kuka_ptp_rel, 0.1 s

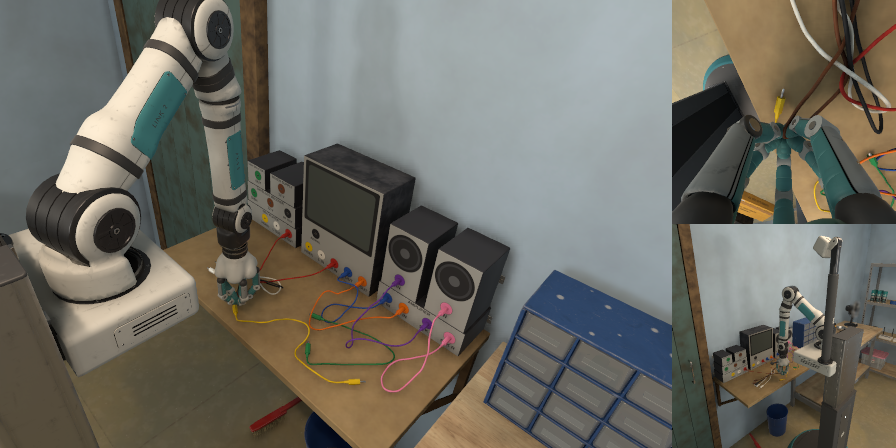R joints -16 42 135 -2 2 89, 371 90 61, 0 0 -100, 32 -95 0, 3, tips 0 -10 144, 10 -4 143, 6 8 143, -5 7 143, -9 -3 143. Torso joints 894. Base. Camera -96 -623 853, 63 55 -55, 69 -72 7

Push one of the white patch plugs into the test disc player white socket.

PTP_REL {A1 0.32, A2 -0.14, A3 0.29, A4 -0.15, A5 -0.15, A6 -0.17}
GRIP(0.0)
